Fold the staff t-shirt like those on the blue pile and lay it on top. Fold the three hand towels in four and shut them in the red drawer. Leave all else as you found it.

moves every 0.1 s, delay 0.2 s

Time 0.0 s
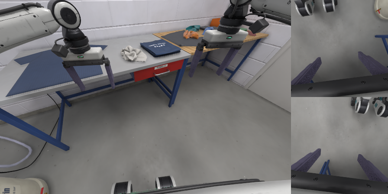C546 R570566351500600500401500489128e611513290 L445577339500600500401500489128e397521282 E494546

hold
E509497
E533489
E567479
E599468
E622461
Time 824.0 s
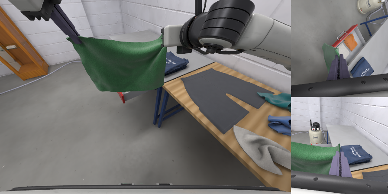C548 R522537365481538590598500521003e604529295 L436534356499588547500453588003e387509274 E500548

B507501582
B508501583
B508500583
L500500500 B507500583
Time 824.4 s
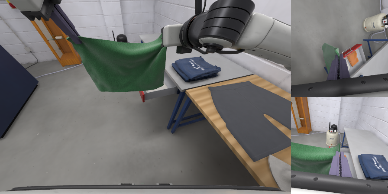C548 R521537365481538590598500521003e606529292 L436534356499588547500453588003e388509277 E500548

B507501582
B507501581
B507500579
B507500577
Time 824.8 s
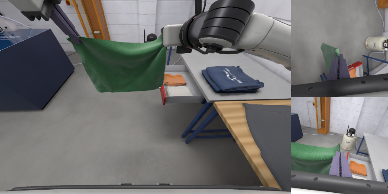C548 R521537365481538590598500521003e606529292 L435534356499588547500453588003e388509277 E500548

B507500574
R500500500 B507501570
B506501567
B506500563
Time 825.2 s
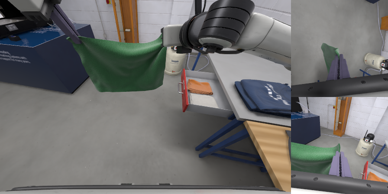C548 R521537365481538590598500521003e606529292 L436534356499588547500453588003e388509277 E500548

B505500558
L501500500 B505500552
L501500500 B504500546
R501500500 B504500541
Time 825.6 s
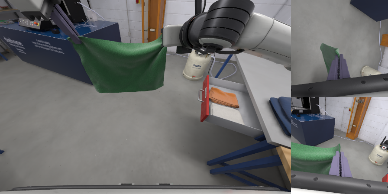C548 R522537365481538590598500521003e606529292 L435534356500588547500453588003e388509277 E500548

B503500535
B502500529
B502500522
L501500500 B502500516
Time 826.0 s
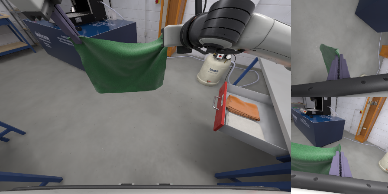C548 R522537365481538590598500521003e606529293 L436534356499588547500453588003e388509276 E500548

R501500499 L502500501 B501500509
B501500502
B505500497
B511500494
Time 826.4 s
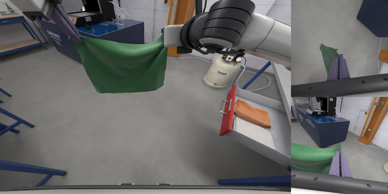C548 R522537365481538590598500521003e607529291 L436534356499588547500453588003e389508277 E500548

R500501502 B519500491
B526500488
B532500484
B537500481
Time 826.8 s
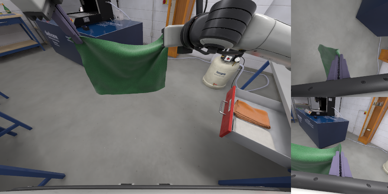C548 R522537365481538590598500521003e607529292 L436534356499588547500453588003e389508278 E500548

B543499478
R501500501 B548499476
B553499473
B557498471
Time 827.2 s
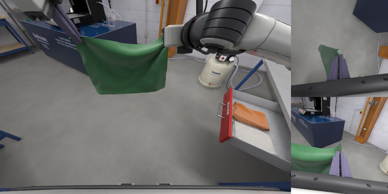C548 R522537365481538590598500521003e607529292 L436534356499588547500453588003e389508278 E500548

R500501500 L501500501 B561498469
L501500501500501500500 B565498468
R501501501500501500500 B568498466
R500500501 B569498465
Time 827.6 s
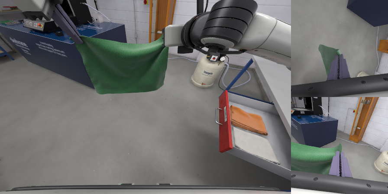C548 R522537365480538590598500521003e608529294 L436534356499588547499453588003e390508283 E500548

B570498464
B571497464
B572497464
B571498464
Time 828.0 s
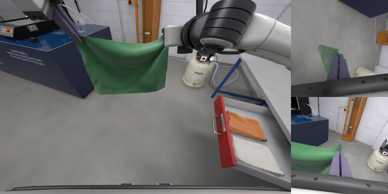C548 R522537365481538590598500521003e607529291 L436534356500588547500453588003e389508277 E500548

B570498464
B568498466
B565498467
B562498468
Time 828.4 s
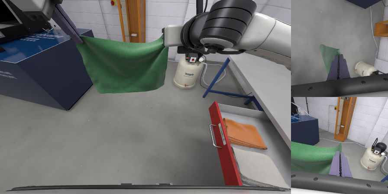C548 R522537365481538590598500521003e607529291 L436534356500588547500453588003e389508277 E500548

B559498470
B555499473
B550499475
B544499477
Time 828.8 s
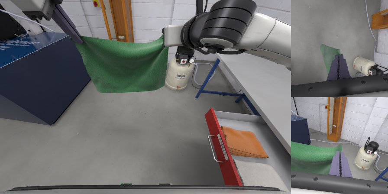C548 R522537365481538590598500521003e608529293 L436534356500588547500453588003e389508281 E500548

B539499480
B533499483
R499500499 L499500499 B527500486
B521500489
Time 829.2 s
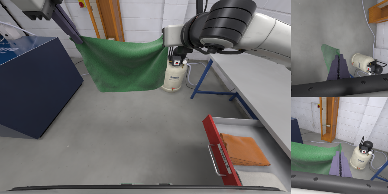C548 R522537365481538590598500521003e607529291 L436534356500588547500453588003e389508277 E500548

B515500493
R500499499 L500499499 B507500497
B503500499
B507500500
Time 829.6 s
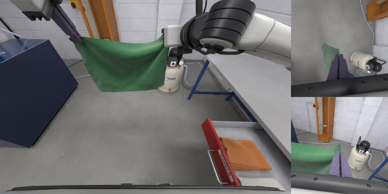C548 R522537365481538590598500521003e607529291 L436535356500588547500453588003e389509277 E500548

B515500500
B523500500
B531500500
B538500500
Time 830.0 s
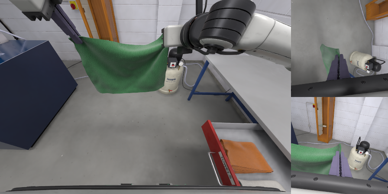C548 R522536365481538591598500521003e607529292 L436534356500588547500453588003e389509278 E500548

B544500500
B550500500
B555500500
B559500499
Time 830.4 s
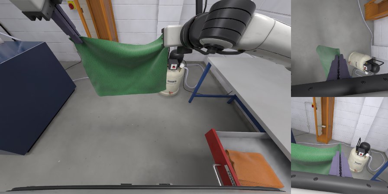C548 R522537365481538591598500521003e607529292 L436534356500588547500453588003e389509277 E500548

B563500499
B566500500
B569500500
B570500500
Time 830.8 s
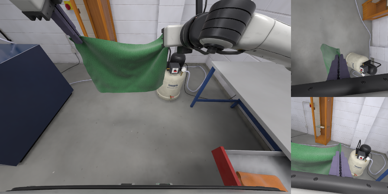C548 R522537365481538591598500521003e607529296 L436534356500588547500453588003e389509281 E500548

B570500500
B569500500
B568500500
B566500500
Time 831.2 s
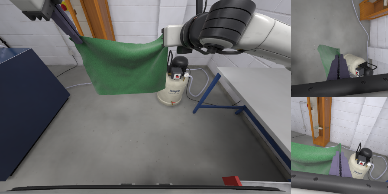C548 R522537365481538590598500521003e607529295 L436534356500588547500453588003e389509281 E500548

B563500500
B559500500
B555500500
B549500499
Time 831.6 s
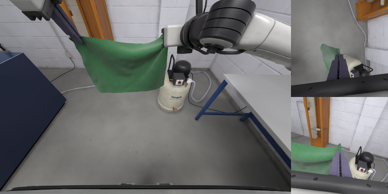C548 R522537365481538590598500521003e607529294 L436534356500588547500453588003e389509280 E500548

B543500499
B537500500
B530500500
B522500500
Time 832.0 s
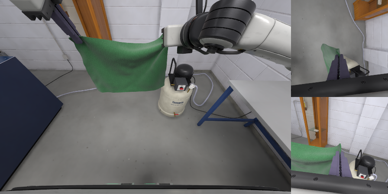C548 R522537365481538590598500521003e607529291 L436535356500588547500453588003e389509277 E500548

B514500500
B507500500
hold
hold
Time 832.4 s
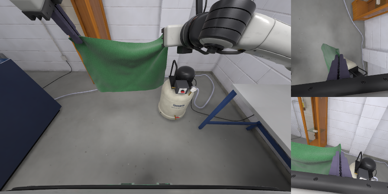C548 R522537365481538590598500521003e607529291 L436535356500588547500453588003e389509277 E500548

hold
hold
hold
hold
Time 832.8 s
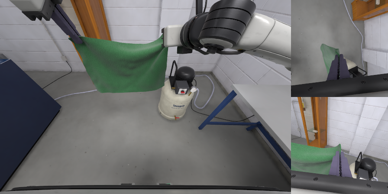C548 R522537365481538591598500521003e607529292 L436534356500588547500453588003e389509277 E500548

hold
hold
hold
hold
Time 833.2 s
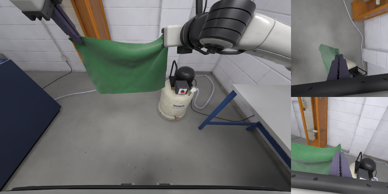C548 R522537365481538590598500521003e607529292 L436534356500588547500453588003e389509277 E500548

hold
hold
hold
hold
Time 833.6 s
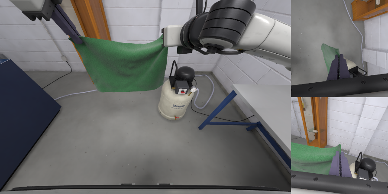C548 R522537365481538590598500521003e607529292 L436534356500588547500453588003e389509277 E500548

hold
hold
hold
hold
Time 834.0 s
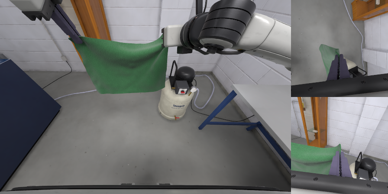C548 R522537365481538590598500521003e607529292 L436534356500588547500453588003e389509277 E500548

hold
hold
hold
hold
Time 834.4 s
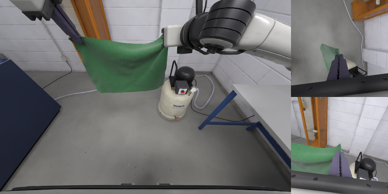C548 R522537365481538590598500521003e607529292 L436534356500588547500453588003e389509277 E500548

hold
hold
hold
hold
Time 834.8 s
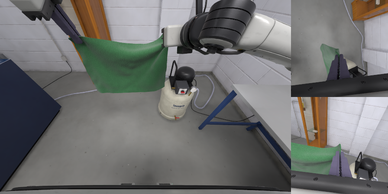C548 R522537365481538590598500521003e607529292 L436534356500588547500453588003e389509277 E500548

hold
hold
hold
hold
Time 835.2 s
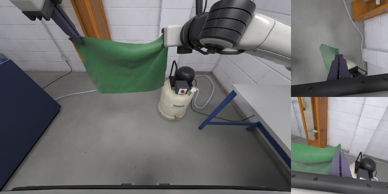C548 R522537365481538590598500521003e607529292 L436534356500588547500453588003e389509277 E500548

hold
hold
hold
hold
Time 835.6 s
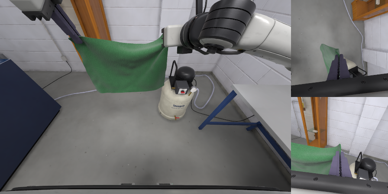C548 R522537365481538590598500521003e607529292 L436534356500588547500453588003e389509277 E500548

hold
hold
hold
hold
hold
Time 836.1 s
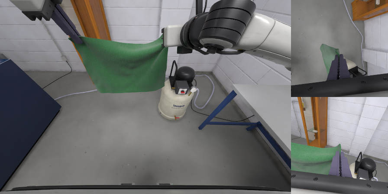C548 R522537365481538590598500521003e607529292 L436534356500588547500453588003e389509277 E500548

hold
hold
hold
hold
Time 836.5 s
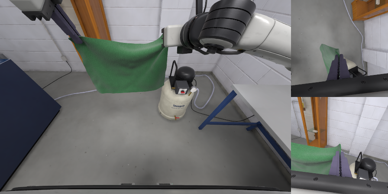C548 R522537365481538590598500521003e607529292 L436534356500588547500453588003e389509277 E500548

hold
hold
hold
hold
B502500496
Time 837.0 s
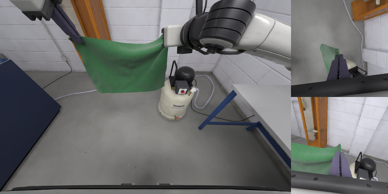C548 R522537365481538590598500521003e607529292 L436534356500588547500453588003e389509277 E500548

B506500487
B512500475
B518499464
R502501501 L502501502 B523499454
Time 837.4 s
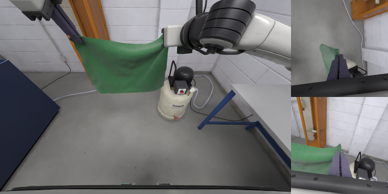C548 R522537365481538591598500520003e607529292 L436534356500588547500453588003e389509277 E500548

B526499445
B530498438
R501500500 B533498432
L501500501 B535498428
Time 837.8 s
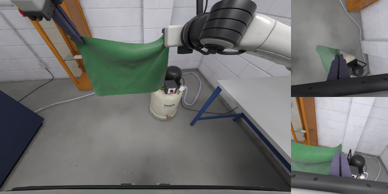C548 R522537365481538591598500520003e607529291 L436534356500588547500453588003e389509277 E500548

B537498425
B538497423
R501500500500501500500 L501499500 B537497423
B536497425
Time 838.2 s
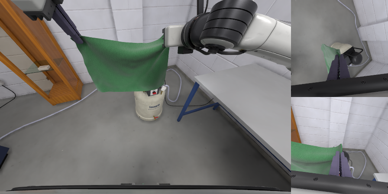C548 R523537365481538590598500521003e607529291 L436534357500588547500453588003e389508278 E500548

R500499499 B534498429
B532498435
B528498442
L500500499 B524499450
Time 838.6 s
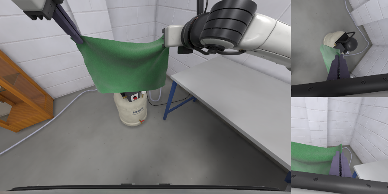C548 R523537365481538591598500520003e607529291 L437534357500588547500453588003e389508277 E500548

B520499459
R499499499 B515500469
L498500499 B510500480
R498499499 B505500490
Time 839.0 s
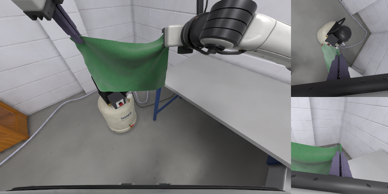C548 R523537365481538591598500520003e607529291 L437534356499588547500453588003e389508277 E500548

R498499499 L498499498 B503500495
R499500500500500500500 B505500490
B511500481
R502501501 L502500502 B517500472
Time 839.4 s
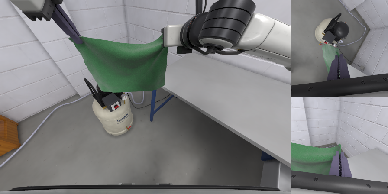C548 R522537365482538591598500520003e607529292 L436534356500588547500453588003e389509278 E500548

B522499464
R501500501 B527499456
L501500500 B531499449
R501501501 L501501501 B534498442
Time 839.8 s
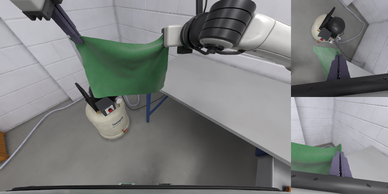C548 R522537365481538591598500520003e608529291 L436534356500588547500453588003e390509281 E500548

B537497437
R502500500 B540497432
B543497427
L501500501 B545497424
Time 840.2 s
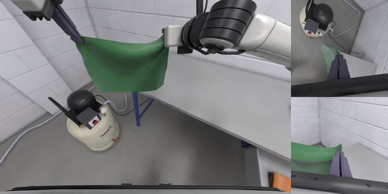C548 R522537365481538591598500520003e607529291 L436534356500588547500453588003e389509277 E500548

B547497422
B548497420
B548497419
B547496420
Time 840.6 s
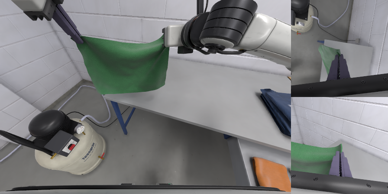C548 R523537365481538590598500520003e610529291 L437534357500588547500453588003e391508284 E500548

B546496421
B545497423
B544497426
B541497431
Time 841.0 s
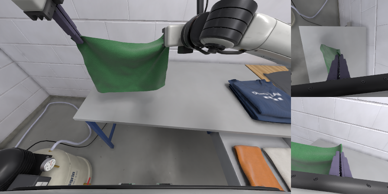C548 R523537365481538590598500520003e609529291 L437534357500588547500453588003e391508283 E500548

B538498436
B535498441
L499499499 B531498447
B527499454
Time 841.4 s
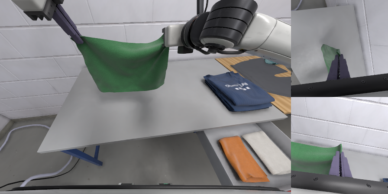C548 R523537365481538590598500520003e607529291 L437535357500588547500453588003e389508277 E500548

B523500462
R499499499 L499499498 B518500470
B512500478
R499499499 L499499499 B507500487
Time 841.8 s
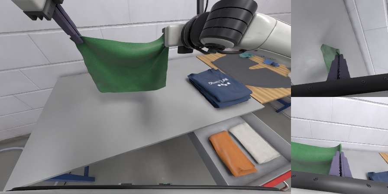C548 R522537365481538590598500520003e608529291 L437534357500588547500453588003e390508279 E500548

R499499499 L498499498
hold
hold
R500500500
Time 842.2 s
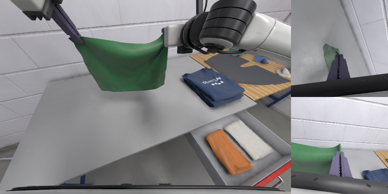C548 R522537365481538590598500520003e607529291 L436534356500588547500453588003e389509277 E500548

hold
hold
L500500500
hold
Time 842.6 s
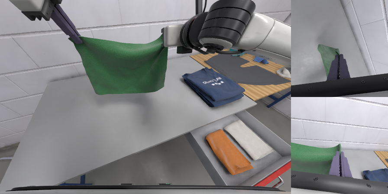C548 R522537365481538590598500520003e606529292 L436534356500588547500453588003e389509277 E500548

hold
hold
hold
hold
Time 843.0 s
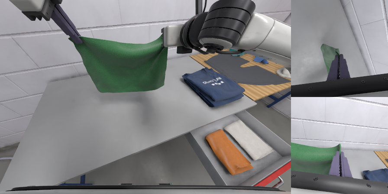C548 R522537365481538590598500520003e606529292 L436534356500588547500453588003e389509277 E500548

hold
hold
hold
hold
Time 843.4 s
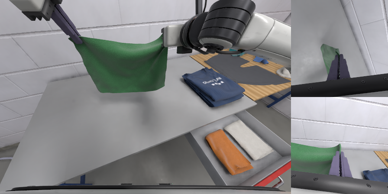C548 R522537365481538590598500520003e607529292 L436534356500588547500453588003e389509277 E500548

hold
hold
hold
hold
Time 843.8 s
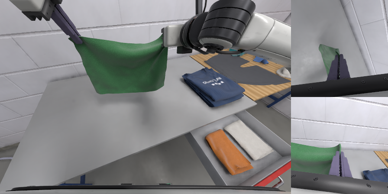C548 R522537365481538590598500520003e607529292 L436534356500588547500453588003e389509277 E500548

hold
hold
hold
hold
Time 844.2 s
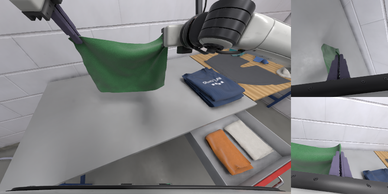C548 R522537365481538590598500520003e607529292 L436534356500588547500453588003e389509277 E500548

hold
hold
hold
hold
